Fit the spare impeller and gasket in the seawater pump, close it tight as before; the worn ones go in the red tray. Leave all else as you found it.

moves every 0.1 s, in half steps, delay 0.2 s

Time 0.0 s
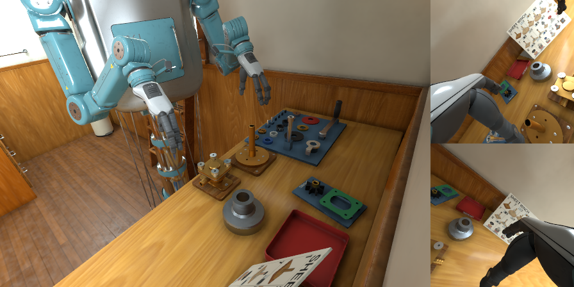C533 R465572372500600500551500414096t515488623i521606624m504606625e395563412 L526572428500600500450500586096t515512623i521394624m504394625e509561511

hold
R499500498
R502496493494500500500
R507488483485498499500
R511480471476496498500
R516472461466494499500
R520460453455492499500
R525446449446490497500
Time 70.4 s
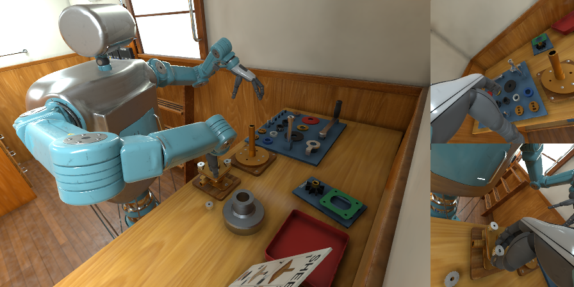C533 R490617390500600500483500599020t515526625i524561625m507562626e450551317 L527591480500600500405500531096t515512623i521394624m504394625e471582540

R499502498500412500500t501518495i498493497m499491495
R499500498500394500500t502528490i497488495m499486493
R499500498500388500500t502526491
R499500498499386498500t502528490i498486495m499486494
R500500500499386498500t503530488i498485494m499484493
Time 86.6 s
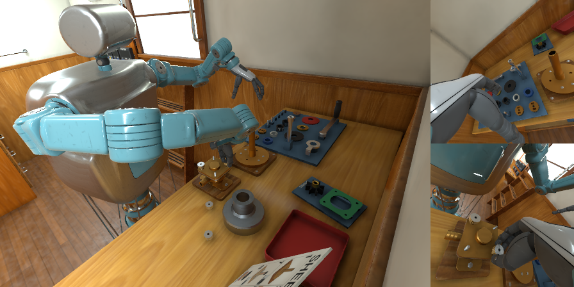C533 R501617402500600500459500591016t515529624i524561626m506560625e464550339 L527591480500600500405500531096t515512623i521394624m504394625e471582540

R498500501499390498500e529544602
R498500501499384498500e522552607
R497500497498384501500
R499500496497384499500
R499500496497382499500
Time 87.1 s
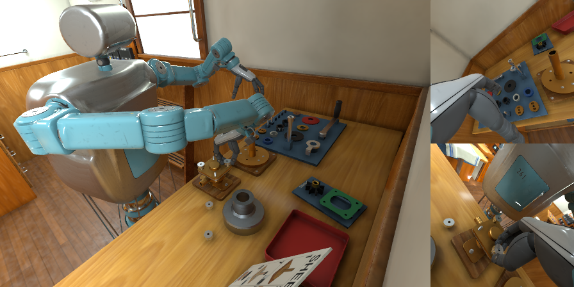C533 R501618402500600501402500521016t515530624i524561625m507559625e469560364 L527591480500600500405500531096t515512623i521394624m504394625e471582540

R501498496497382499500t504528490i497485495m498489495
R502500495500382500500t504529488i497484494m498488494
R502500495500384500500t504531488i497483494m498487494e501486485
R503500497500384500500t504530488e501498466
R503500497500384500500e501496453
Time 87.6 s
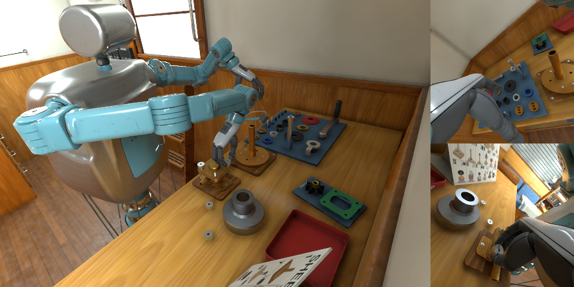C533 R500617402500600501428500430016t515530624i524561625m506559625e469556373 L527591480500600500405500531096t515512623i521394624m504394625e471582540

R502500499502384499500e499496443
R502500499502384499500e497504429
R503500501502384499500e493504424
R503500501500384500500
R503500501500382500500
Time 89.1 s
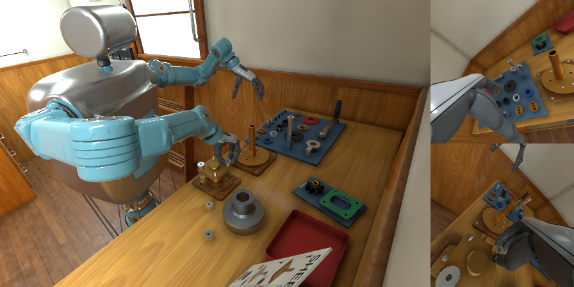C533 R501617402500600499572501569016t514530624i524562626m505559625e454545323 L527591480500600500405500531096t515512623i521394624m504394625e472582540

R498496501499518503500t500499500i500502500m500501500e501502502
R496494501498550501500t500498500i500502500m500502500e504526501
R498492501500572500500t501494500i499508500m500508500
R502494499502590499500t501496500i499506500m501508499
R504494501499604498500m502507499
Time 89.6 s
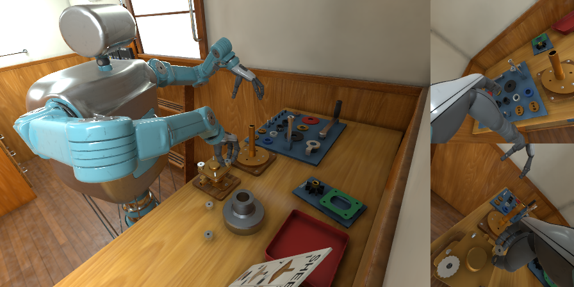C533 R500616402499600499579501561023t514527624i524565626m505564626e455549323 L527591480500600500405500531096t515512623i521394624m504394625e472582540

R503498501499614498500m501502500
R502498499499616498500
R502500499499616498500
R499500498498616501500
R500500500498616501500e526516593
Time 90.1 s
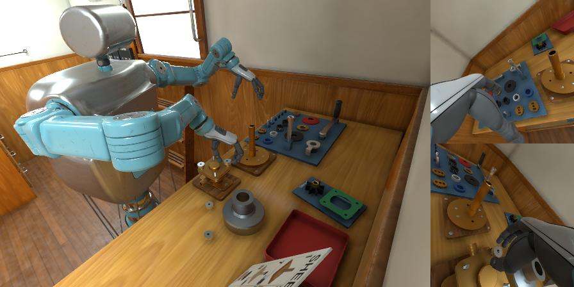C533 R501615402499600501595501468032t514523624i523570626m506571625e465552341 L527591480500600500405500531096t515512623i521394624m504394625e472582540

R500500500498616501500
R498500501498616501500e512520576
R497502499498614501500e506502572
R500500500498614501500e501486565
R500498500498614501500e498486556
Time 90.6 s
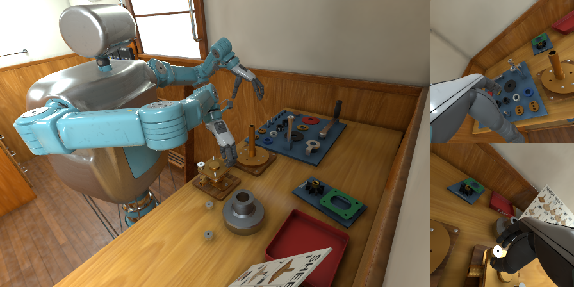C533 R501616402499600501528501404032t514523624i523570626m506570625e469556359 L527591480500600500405500531096t515512623i521394624m504394625e472582540

R500498500499614498500e499496540
R500500500499614498500e498506526
R500500500500614500500
R498500501500614500500
R499500498500614500500
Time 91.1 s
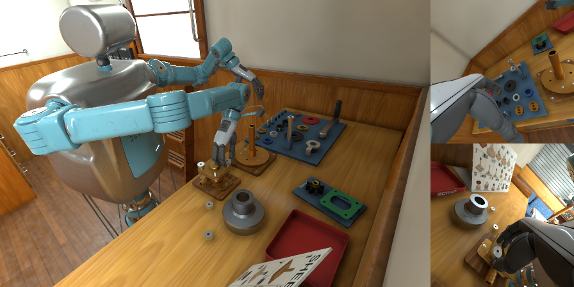C533 R501615402500600500430501428032t514523624i523570626m506570625e469555372 L527591480500600500405500531096t515512623i521394624m504394625e472582540

R499500498500614500500
R500500500500614500500
R500500500500614500500
R500502500500614500500e477512383
R500506500502614499500
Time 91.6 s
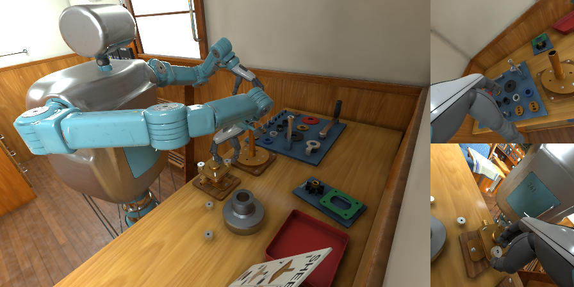C533 R501616402501600500403501526032t514523624i523570626m506570625e469559359 L527591480500600500405500531096t515512623i521394624m504394625e471582540

R500506500502604499500t501504500i500493499m500495500
R500506500502586499500
R498506501502558499500t501504501i500494500m500495500
R498504501502526499500t500503500i500496500m501495500
Rt500504500i500496500m501495500
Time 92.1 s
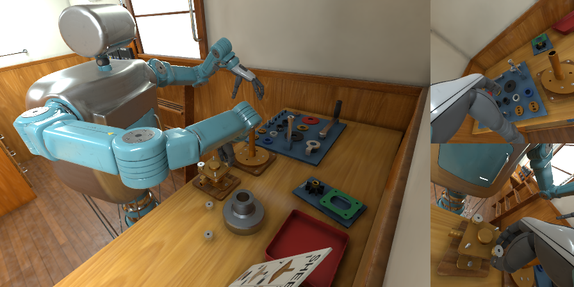C533 R501617402500600499466501594025t515526624i524565625m506567625e461560333 L527591480500600500405500531096t515512623i521394624m504394625e471582540

R500500500500500500500t500500499i500495500m500495500
Rt500505499i500498499m500498499
Rt501518495i499493497m499493496
R499502498500486500500t503529490i498488495m499488494
R500500500500464500500t503532487i497486494m499486493
R500500500500436500500i497485494m499485493
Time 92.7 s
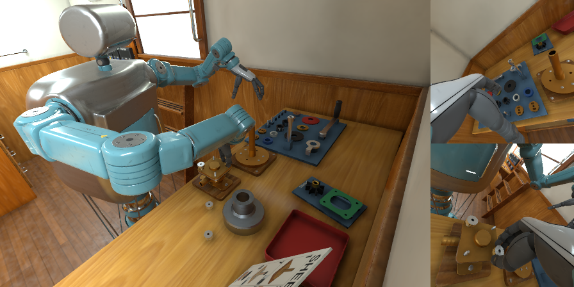C533 R501617402500600500477500597017t515529624i524561625m506562625e460560330 L527591480500600500405500531096t515512623i521394624m504394625e471582540

R500500500500410500500t503530488i497484494
R500500500500392500500
R501500502499386498500
R499500503499386498500
R498500501497386499500
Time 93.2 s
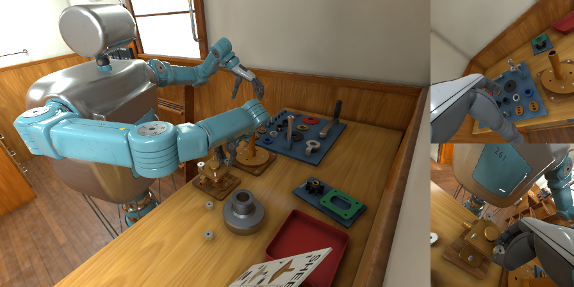C533 R501617402500600500424500565016t516530624i523561625m505561625e467562346 L527591480500600500405500531096t515512623i521394624m504394625e472582540

R500500500497386499500
R501500502498386501500
R500500500498386501500e497472539
R498500501500384500500
R498500501500384500500t501530487m501487494e501478489
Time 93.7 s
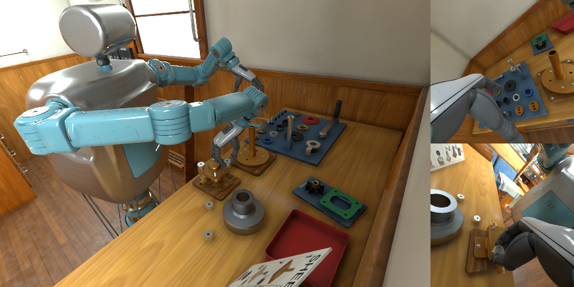C533 R501617401500600501406500467015t516530624i523561625m505560624e469560370 L527591480500600500405500531096t515512623i521394624m504394625e472582540

R500500500500386500500e501492472
R500500500499386498500e500498458
R500500500499384498500e499492448
R500500500500386500500e497498437
R500500500500386500500e495508430
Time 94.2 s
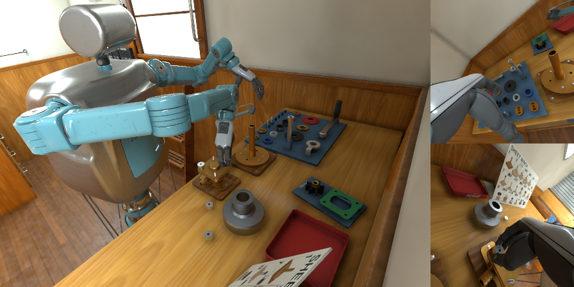C533 R501617402500600500492500400016t516530624i523561625m507561625e469555364 L527591480500600500405500531096t515512623i521394624m504394625e471582541

R500500500500386500500
R500500500500388500500
R500500500501388502500t500530488e475480409
R500500500501386502500
R500500500502386499500
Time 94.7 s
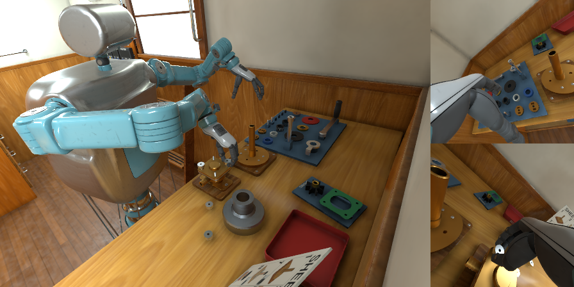C533 R501617402500600499582500443016t516530624i523561625m507561625e466552344 L527591480500600500405500531096t515512623i521394624m504394625e471582541

R497500499502386499500
R499500498501390502500
R499502498501396502500
R499502498501406502500t502520494i499490497m499490496e478474474
R499500498503428501500t501505499i500498499m500497499
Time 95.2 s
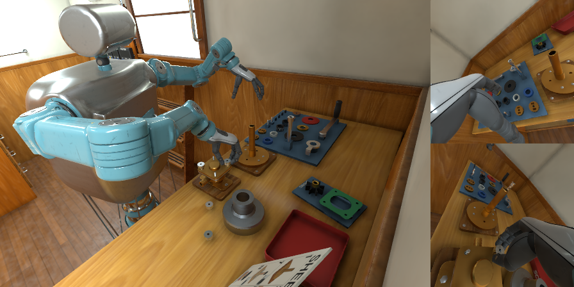C533 R501617402500600499594501533016t514530624i523560625m507562625e457550326 L527591480500600500405500531096t515512623i521394624m504394625e471582541

R502500499503454501500t501499500i500501500m500501500e495482498
R502498499502486499500t500499500i499502500
R500498500500516500500t500499500i499502500m500502500e500502500
R500496500501548502500t500498500i500502500m500502500e503532497
R502492499500570500500t500494500i500507500m500506500
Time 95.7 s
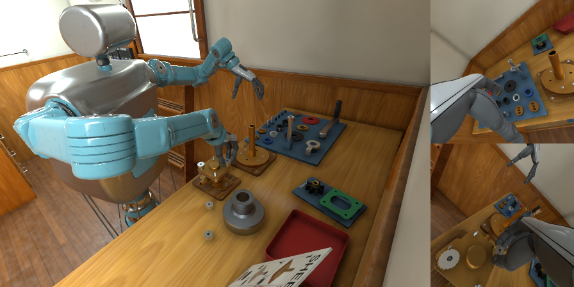C533 R501617402500600499565500576021t514528624i524563625m507564626e454545323 L527591480500600500405500531096t515512623i521394624m504394625e471582540

R502490499500586500500t501495500m500506500
R503494501500602500500t501497500m500504500
R502498499500612500500t501500500
R500500500499616498500
R500500500499616498500
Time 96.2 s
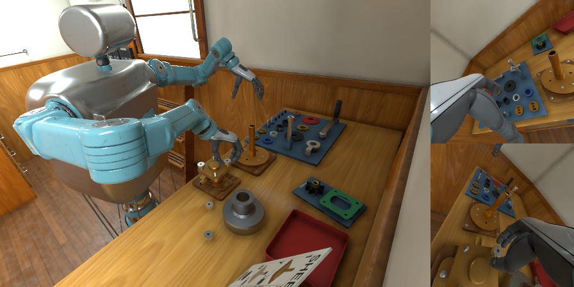C533 R501615402499600500599501512032t515523624i523570625m507570626e460550331 L527591480500600500405500531096t515512623i521394624m504394625e472582540

R500502500498616501500
R498502501499614503500e527514596
R498502501498614501500
R498500501498616501500
R497502499500616500500e507508569
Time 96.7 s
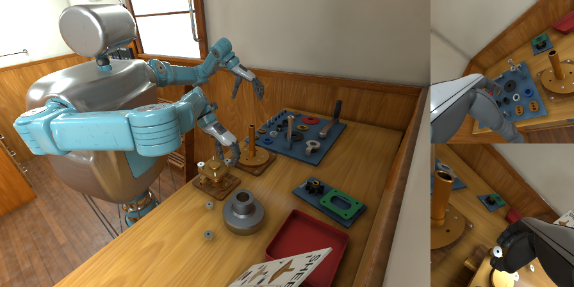C533 R501615402500600501559501419032t515523624i523570625m507570626e468554355 L527591480500600500405500531096t515512623i521394624m504394625e471582540

R497500499500614500500e503484563
R500498500500614500500e500482555
R500498500500614500500e498492543
R500500500500614500500
R500500500500614500500e499514509
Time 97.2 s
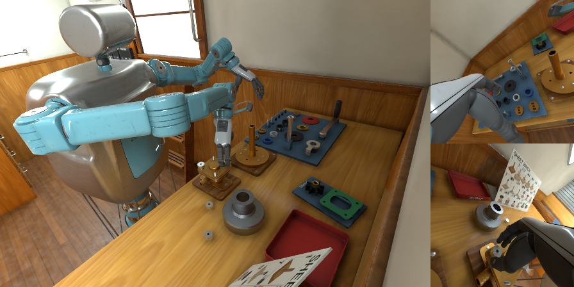C533 R501615402500600501468501405032t515523624i523570625m507570626e469554369 L527591480500600500405500531096t515512623i521394624m504394625e472582540

R500502500500614500500e502524489
R502500499500614500500
R500500500500614500500
R500500500500614500500
R498500501500614500500
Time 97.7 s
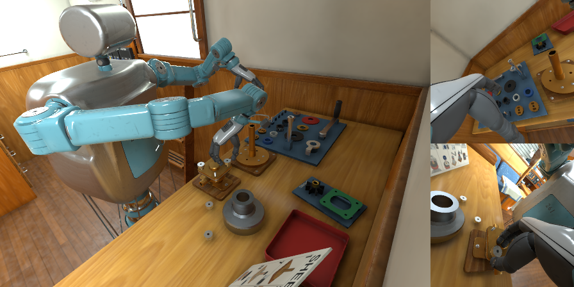C533 R501615402500600501402501482032t515523624i523570625m507570626e469558369 L527591480500600500405500531096t515512623i521394624m504394625e472582540

R499502498500614500500e479512384
R500504500500614500500
R500506500502606499500t500505500i500495500m499494500
R498508501502588499500
R498506501502560499500t500505500i500495500m500494500
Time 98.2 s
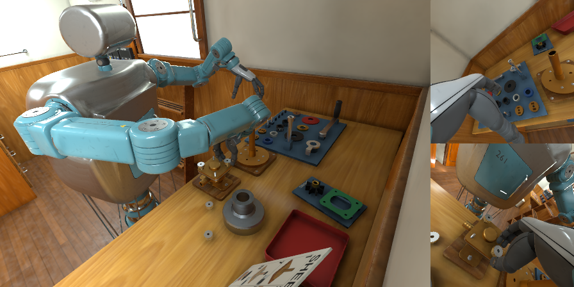C533 R501616402501600499436501577032t515523624i523570625m507570626e465561342 L527591480500600500405500531096t515512623i521394624m504394625e471582540

R498504501502528499500t500504500i500495500m500494500
R500500500502508499500t500499500i500495500m500494500
Ri500495500m500499500
Rt501501500i500499500m500498499
R499502498500488500500t502514497i499496498m500493497
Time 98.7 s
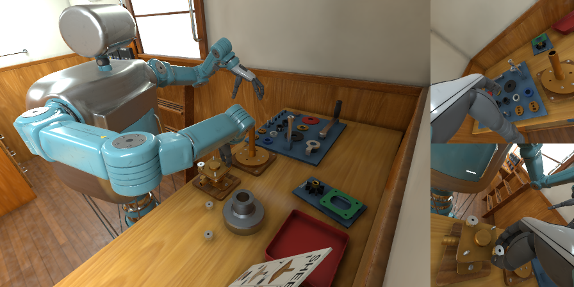C533 R501617402500600500478500597020t514527625i524562626m506562626e460560329 L527591480500600500405500531096t515512623i521394624m504394625e472582540

R499502498500468500500t503524493i499491497m499488495
R500502500498440501500t502524492i499490496m499488494
R500502500498412501500i498489496m499487494
R500500500500394500500t501524492i498488496
R500500500500386500500t502527490i498487496m500486494
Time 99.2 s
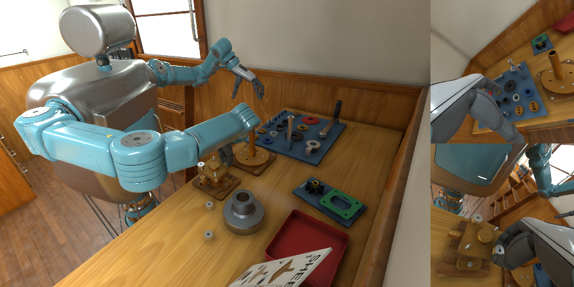C533 R501617402500600500448500585016t516530624i524561625m506561625e465562340 L527591480500600500405500531096t515512623i521394624m504394625e472582540

R500500500499386498500t502530488i498485495m500485493
R498500501497386499500t502531487i497485494m500484493
R499500498497386499500
R500500500497386499500e499478564
R500500500499386498500
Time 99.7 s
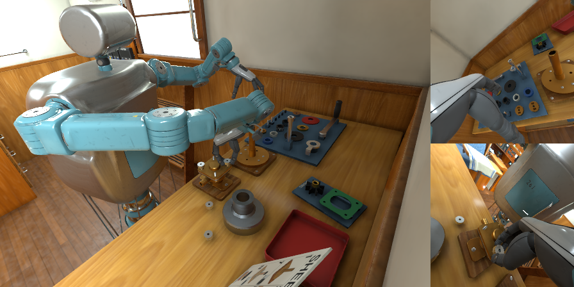C533 R501617402500600501400500499015t516530624i524560625m507560625e469561367 L527591480500600500405500531096t515512623i521394624m504394625e472582540

R499500498500386500500
R499502498498386501500
R500502500499386498500e499484473
R500500500499386498500e500498458
R502500499502386499500e501498447
